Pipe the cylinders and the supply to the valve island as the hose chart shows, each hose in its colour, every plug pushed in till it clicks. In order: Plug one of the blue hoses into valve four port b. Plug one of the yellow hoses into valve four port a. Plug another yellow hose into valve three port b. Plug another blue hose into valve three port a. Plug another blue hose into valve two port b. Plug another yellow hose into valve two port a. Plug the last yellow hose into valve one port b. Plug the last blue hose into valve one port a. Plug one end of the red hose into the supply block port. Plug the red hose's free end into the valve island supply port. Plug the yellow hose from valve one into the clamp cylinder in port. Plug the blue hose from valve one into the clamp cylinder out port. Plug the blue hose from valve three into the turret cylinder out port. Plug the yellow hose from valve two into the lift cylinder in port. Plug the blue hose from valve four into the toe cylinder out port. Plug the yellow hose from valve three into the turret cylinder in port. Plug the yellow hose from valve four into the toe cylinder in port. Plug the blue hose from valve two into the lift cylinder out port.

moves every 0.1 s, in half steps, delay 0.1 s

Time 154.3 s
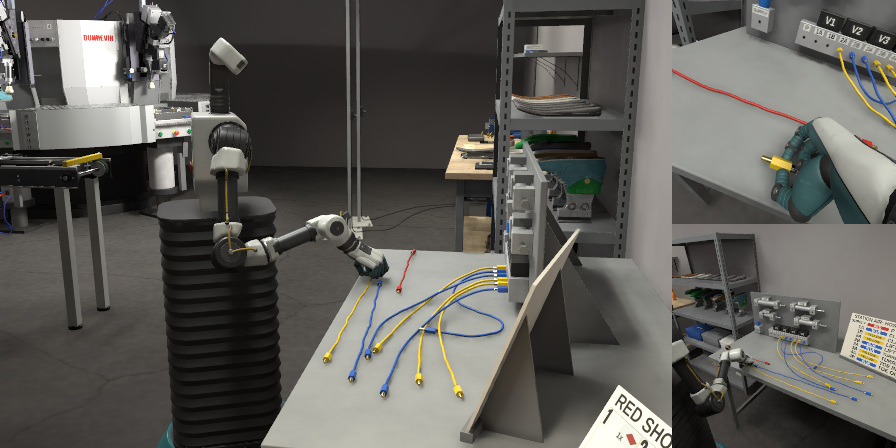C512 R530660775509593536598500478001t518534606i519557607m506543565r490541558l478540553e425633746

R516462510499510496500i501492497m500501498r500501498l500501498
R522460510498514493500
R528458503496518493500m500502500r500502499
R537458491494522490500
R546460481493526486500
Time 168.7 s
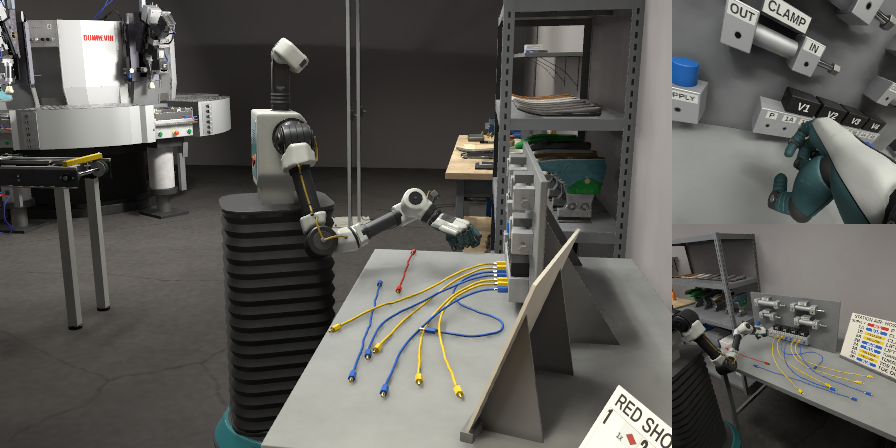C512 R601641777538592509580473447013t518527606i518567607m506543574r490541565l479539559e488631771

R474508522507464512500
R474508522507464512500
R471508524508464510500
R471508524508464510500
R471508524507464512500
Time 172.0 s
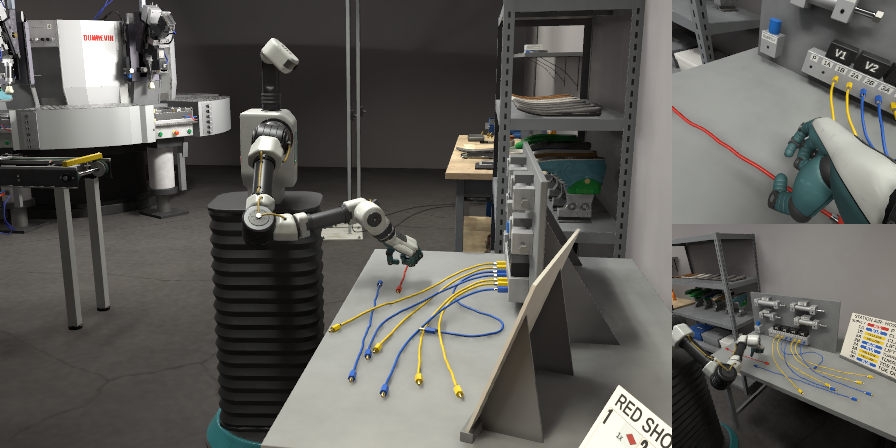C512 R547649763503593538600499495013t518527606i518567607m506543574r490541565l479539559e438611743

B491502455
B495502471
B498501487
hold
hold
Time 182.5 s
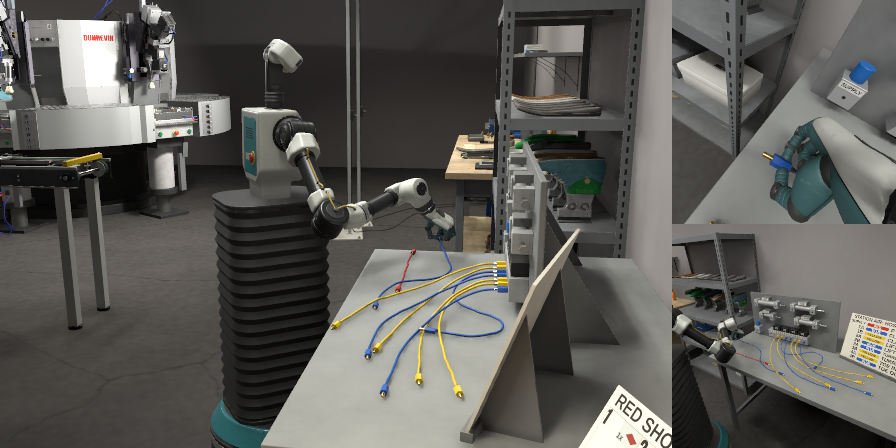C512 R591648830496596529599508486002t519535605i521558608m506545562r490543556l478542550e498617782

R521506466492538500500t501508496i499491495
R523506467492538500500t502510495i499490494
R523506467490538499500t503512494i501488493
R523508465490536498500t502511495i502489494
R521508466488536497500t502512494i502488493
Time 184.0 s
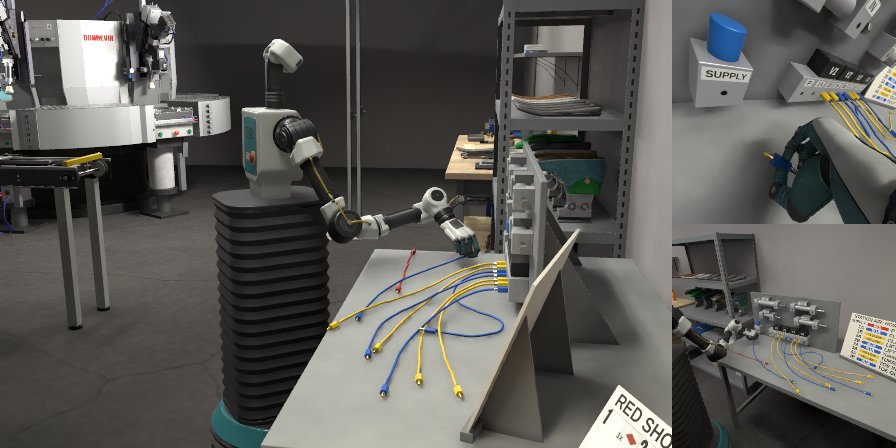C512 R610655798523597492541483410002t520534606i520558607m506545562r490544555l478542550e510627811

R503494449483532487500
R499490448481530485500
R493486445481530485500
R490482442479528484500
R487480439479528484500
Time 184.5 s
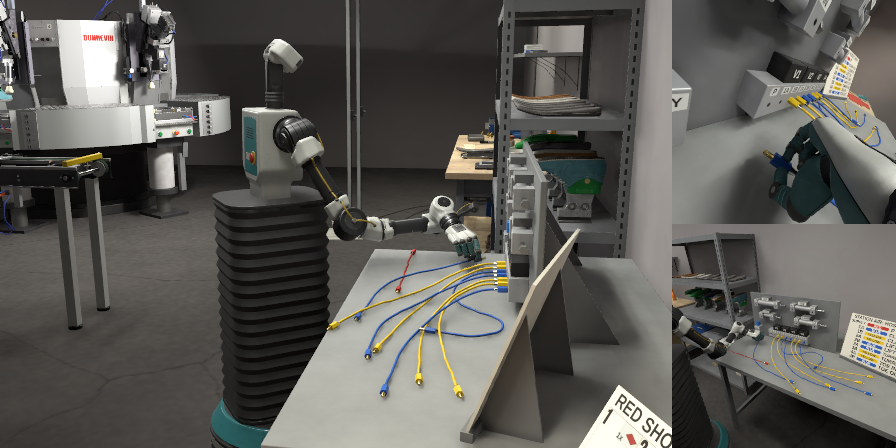C512 R611653783530591470512465407002t520534606i518558607m506545562r490544555l478542550e514626811

R483478436478526482500
R491474432478526482500
R501478430479522484500
R523486444485516488500
R538498464491508494500
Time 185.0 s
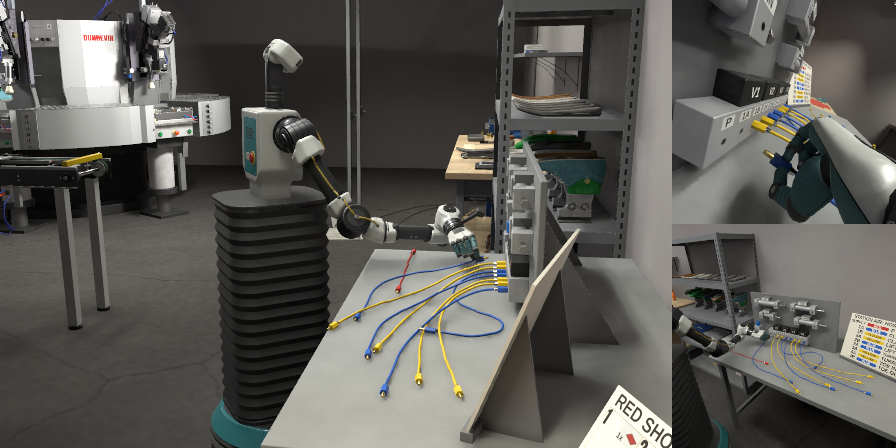C512 R609648766533579449487450414002t520534606i518558607m506545562r490544555l478542550e516623809

R529500485t500509496i502491495
Rt500511495i502489494
Rt500510495i502490494
R498494501t500508497i502492496
hold
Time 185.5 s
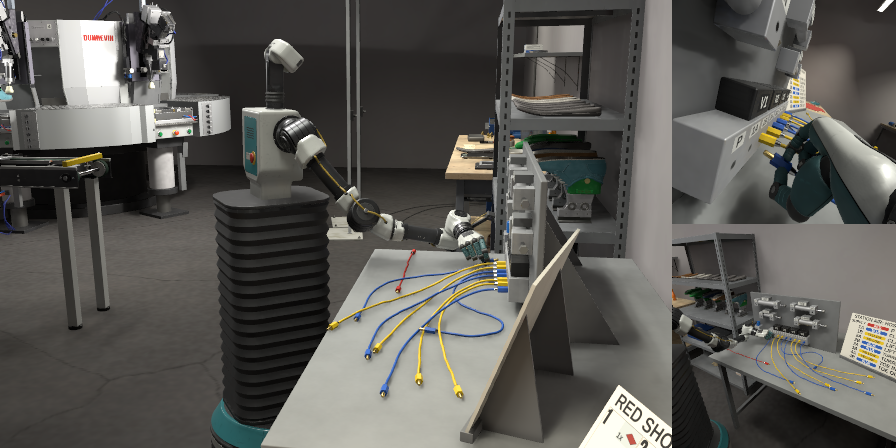C512 R615648761533576444483447417002t520534606i518557607m506545562r490544555l478542550e523619812

hold
Rt500508496
hold
R502494500502500509500
R506492500506500518500
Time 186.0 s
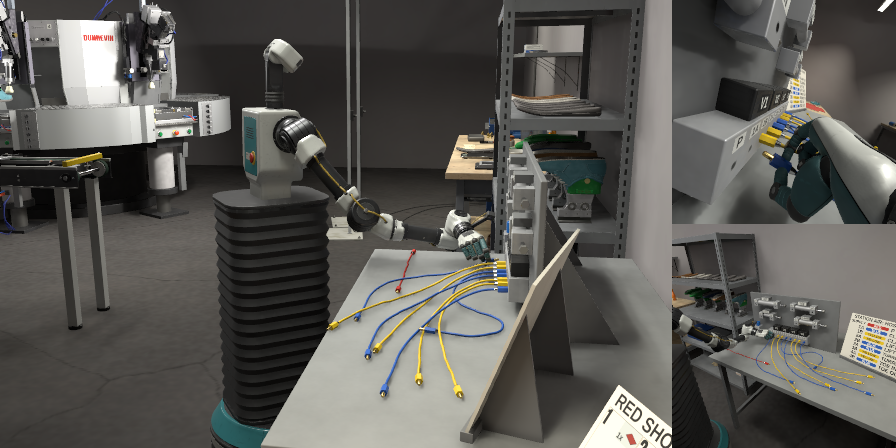C512 R615648761532577445483447417002t520534606i520558607m506545562r490544555l478542550e524619812

R509490498507500522500
R509490498505500522500
R504492501502500515500
R500494502
hold
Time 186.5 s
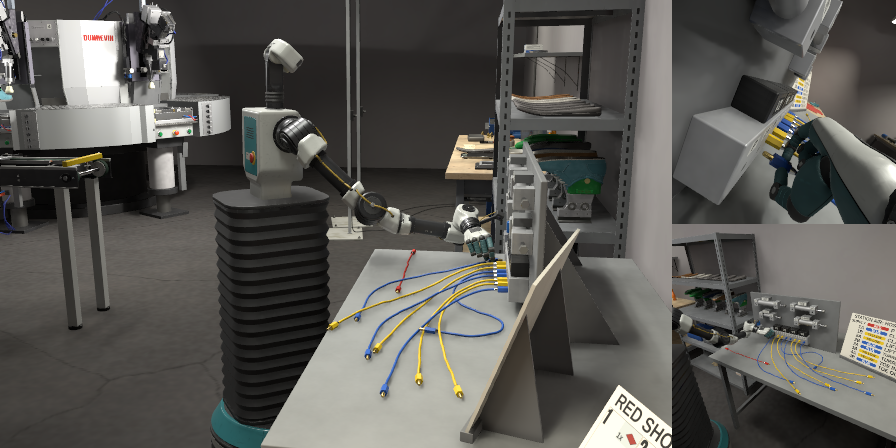C512 R617648760519583448492448415002t520534606i520558607m506545562r490544555l478542550e530614815

hold
hold
hold
R496494501
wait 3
R498494500
R500494498502502500500
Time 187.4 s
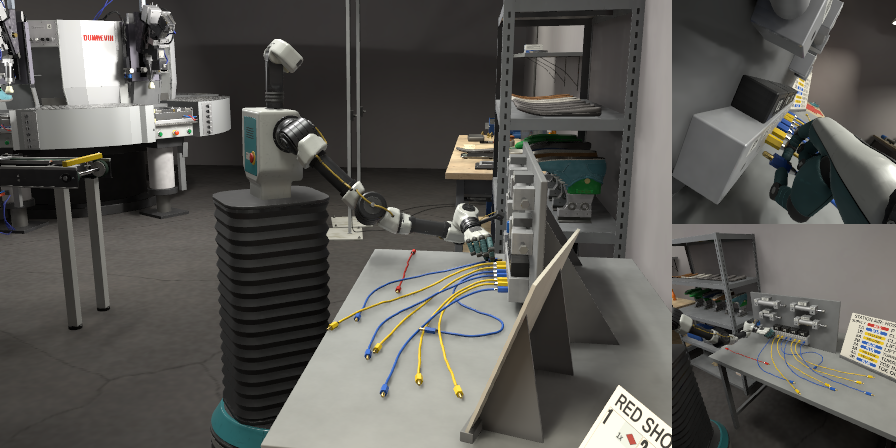C512 R617647760519583448492448415002t520534606i520558607m506545562r490544555l478542550e529614814

R504494499
R508494500
R508496500
R506496500
R502496500
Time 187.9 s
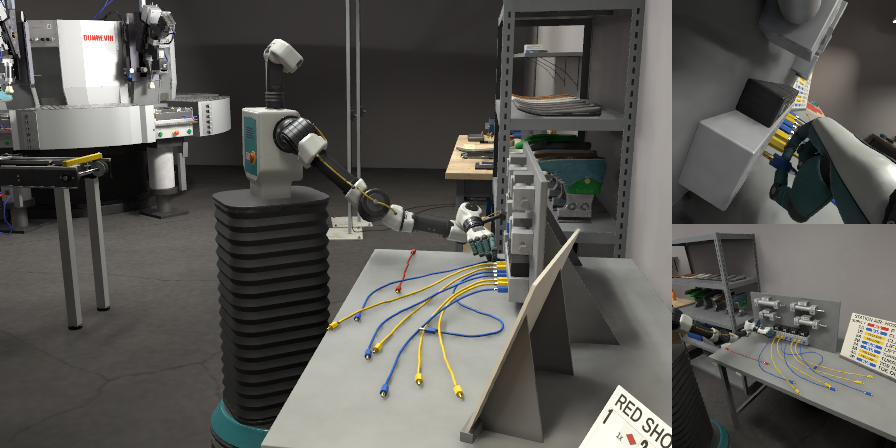C512 R619647760518584448491449414002t520534606i520558607m506545562r490544555l478542550e532612816

hold
Rt500509496i501491495
Rt500508496i501492495
R498494501499498498500t500506497i500493496
R498494501497494489500t500504498i500495497
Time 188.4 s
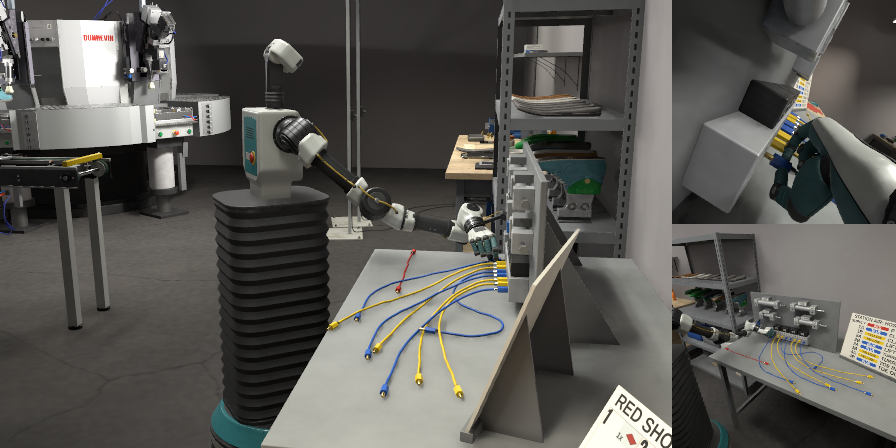C512 R620647759518584448491449414002t519534606i520558608m506545562r490544555l478542550e533611816

R498494501495490480500t500503499i500496498
R496494501496486476500t500502499i501497498
R496492501496486476500t500501499m500500501r500499501l501499501
R498494501498492485500i500498499m500500502r500499502l501499502
R501496502m500499503r500499502
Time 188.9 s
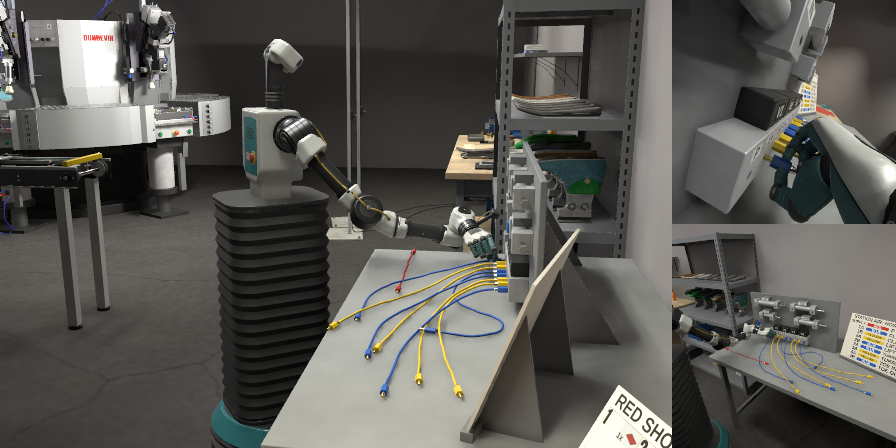C512 R620647760536578448491448415003t519533606i519558607m506545562r490543556l478542550e525617811

Rt499501499i500498499m500499503r500499502l500499502
R500496502m500499503r500499502l500499502
hold
Rr500500501
Rm500500501r500500501l501500501
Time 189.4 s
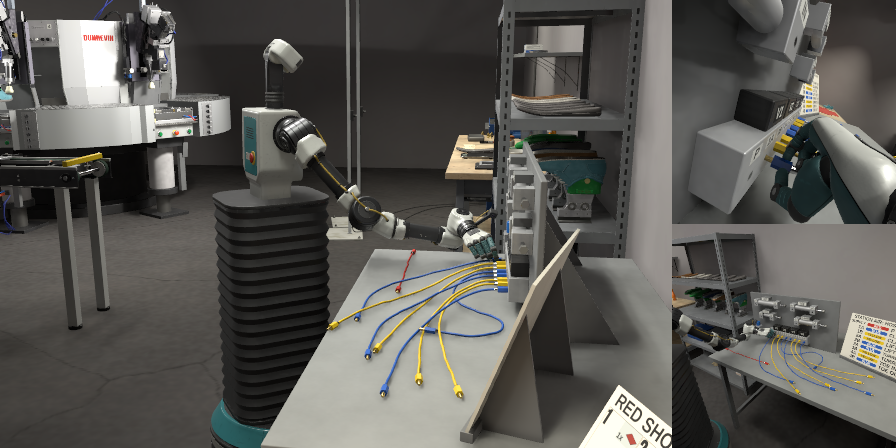C512 R621647760538577448490448415003t518534606i518559608m506544567r490541559l478540554e525618811

R502494500t500505498i501494497
R504494499t501508496i502491495m500501499r500500499l500500499
R508494500t501509496i502490495m500501498r500501498l500501498
R510496501t502512494i502489493m500500497r500501497
R514496502t502514493i502487492m500500497l500501498
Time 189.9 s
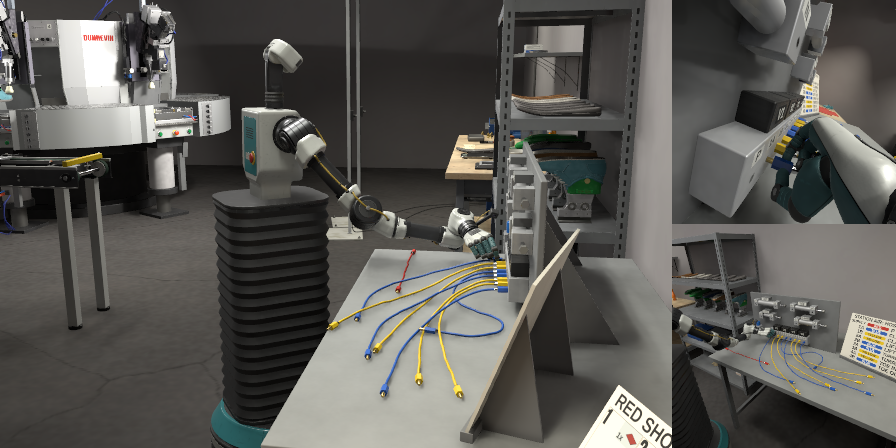C512 R622646759538577448490448415002t518534606i518558607m506544566r490542558l478541553e527616812

R514496502t503516491i503485491m500501498r500501498
R518494501t504517490i503483489
R518496501t505519489i501481487
R518496501m500500499
R514494502t505519489i504482488
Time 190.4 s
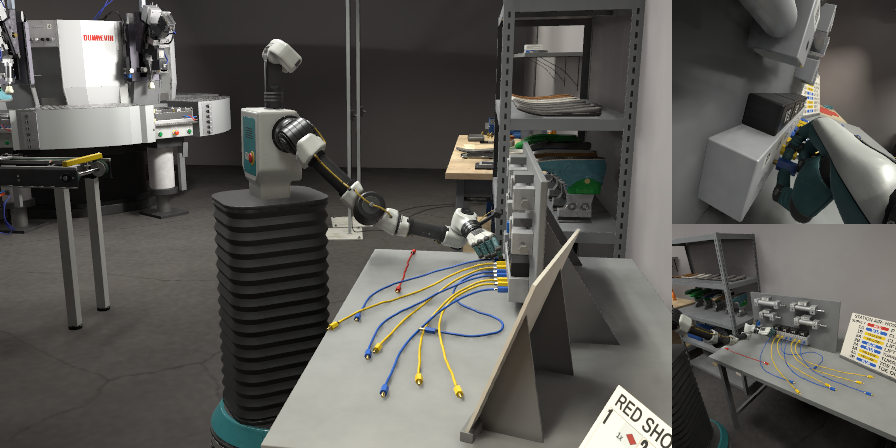C512 R625647759538577448490448415002t516534605i518558607m506545563r490543556l478542551e530614814

R510494501
hold
R508494502
hold
hold
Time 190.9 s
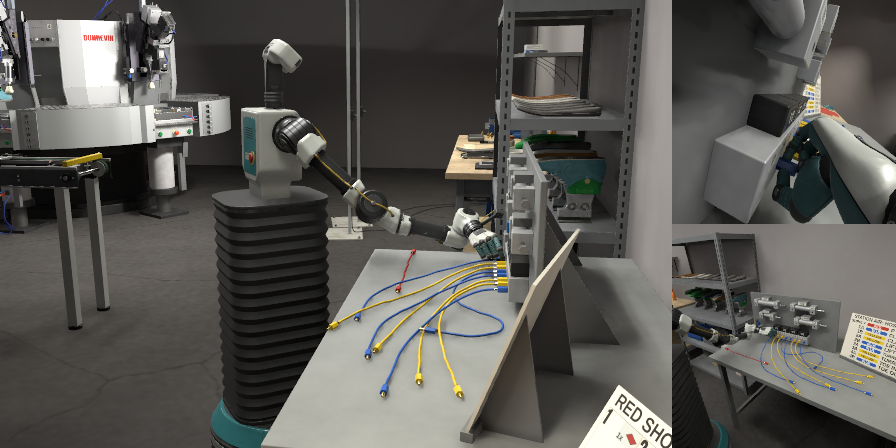C512 R625647759538577448490448415002t516534605i518558607m506545562r490543556l478542551e531613815

R510494501
R515494500
R516494500
R516494500
hold
hold
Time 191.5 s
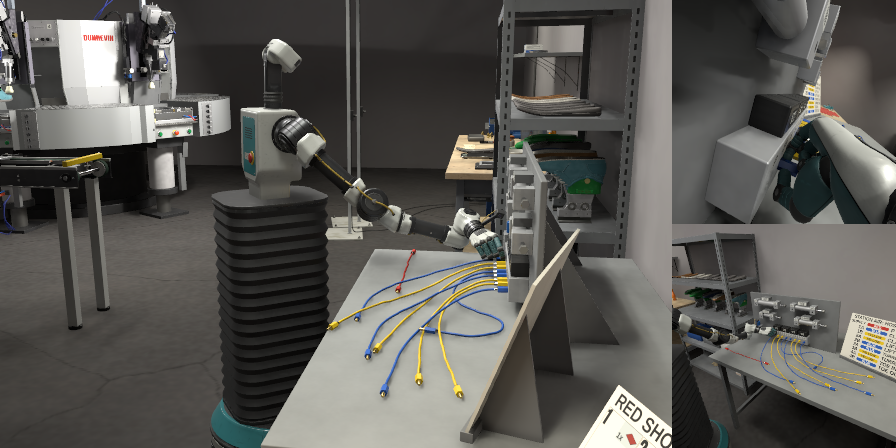C512 R626647759538577448490448415002t516535605i518558607m506545562r490543556l478542551e532612815

hold
R502494500
R492494500
R487494501
R487494503500500500500t503519489
R489494503t503517490i504483489
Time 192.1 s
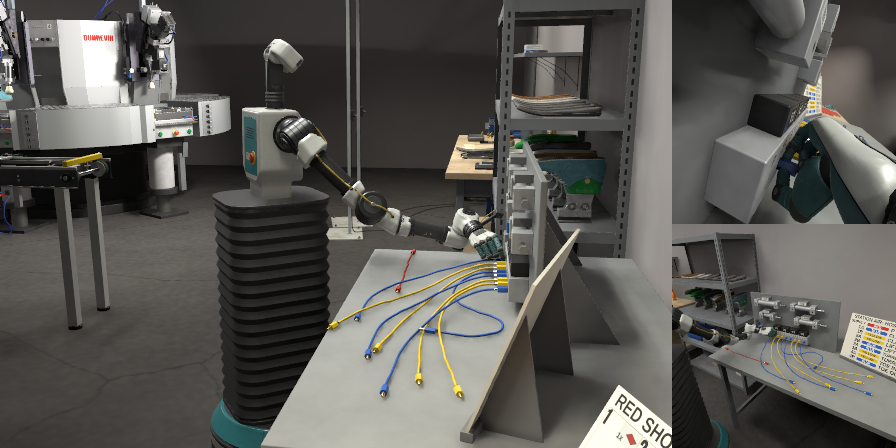C512 R626647759539576448490448415002t517534606i519558607m506545562r490543556l478542551e529614814

Rt502514492i503486491r500500499
Rt502516491i504484490
Rt502518489i504483488
Rt501515492i503486491
R494494500t500505497i501495497
R498494500t500499500i500501500
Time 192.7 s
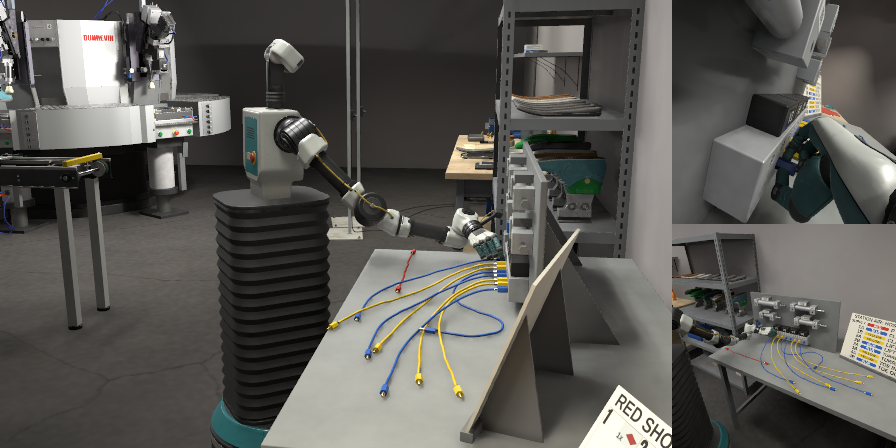C512 R625647759539577448490448415002t518534606i519558608m506545562r490543556l478542551e529615813

Rt500496501i499503500
Rt500494501i499505499
Rt500492501i499508500m500499505r500497503l501499504
Ri499506500m500498507r500498506l500499503
Rt500499499m500499508r500499505l501498506
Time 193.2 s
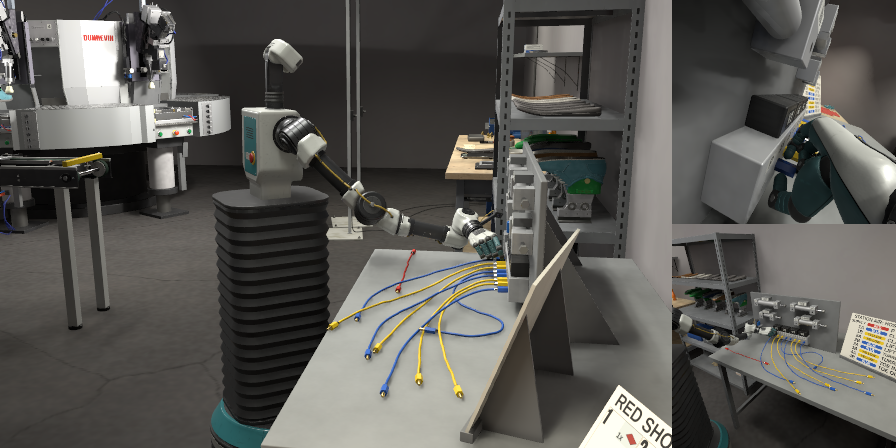C512 R625646759539576448490448415013t518526607i517565608m506544565r490541558l478541553e529614813

Rt500502499m500500506r500500503l500500503
R497496503m500500502r500500502l500500503
Rm500500503r500500502l500500502
Rm500500504r500500502
Rr500500502
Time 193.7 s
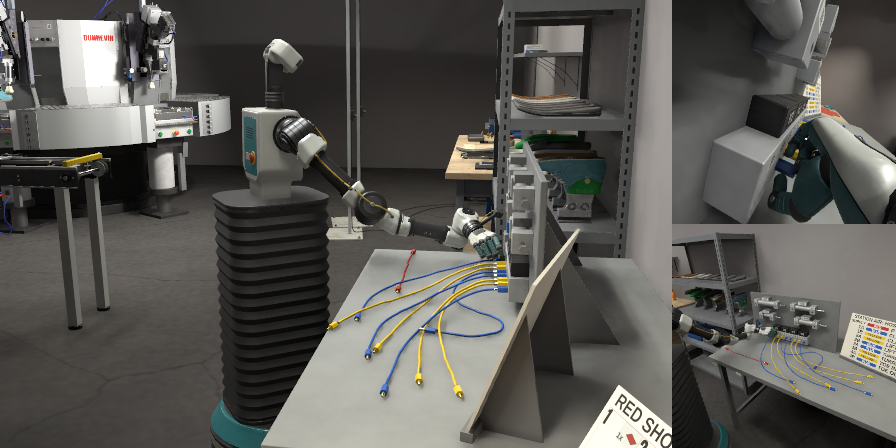C512 R625646759539576448490448415013t518527606i517567608m506543573r490541563l478540558e529614814

Rm500501504r500500502l500500501
hold
R492492506500498500500r500500501l501499501
R482484516501492502500
R474480529503488503500m500500499
R469482540505484503500
